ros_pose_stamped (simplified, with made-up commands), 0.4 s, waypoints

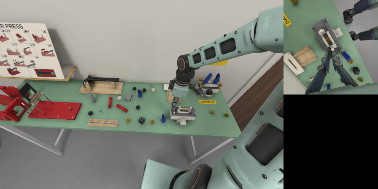R 411 96 100, 0 0 -100, -100 4 0, 11. Base. Camera -7 157 654, 61 18 -77, 29 -96 0
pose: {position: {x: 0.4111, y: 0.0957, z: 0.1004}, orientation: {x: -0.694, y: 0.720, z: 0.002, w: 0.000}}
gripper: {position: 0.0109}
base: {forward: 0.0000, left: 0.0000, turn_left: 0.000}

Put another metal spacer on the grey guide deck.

pose: {position: {x: 0.4110, y: 0.0956, z: 0.1004}, orientation: {x: -0.694, y: 0.720, z: 0.002, w: 0.000}}
gripper: {position: 0.0281}
base: {forward: 0.0001, left: 0.0000, turn_left: 0.000}
